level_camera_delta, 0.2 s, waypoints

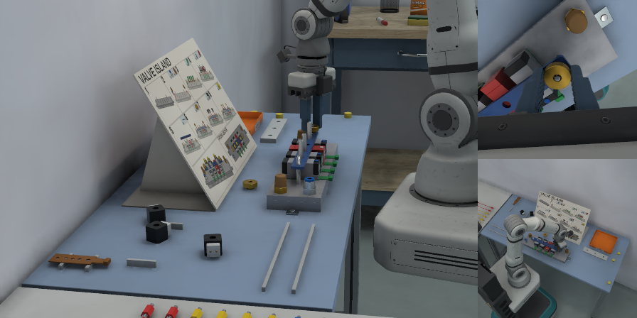R 151 474 1701, 0 100 -1, 69 0 72, 29. Camera 566, -1 31 95, 100 2 0

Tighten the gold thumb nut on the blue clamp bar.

R500500500501563499471
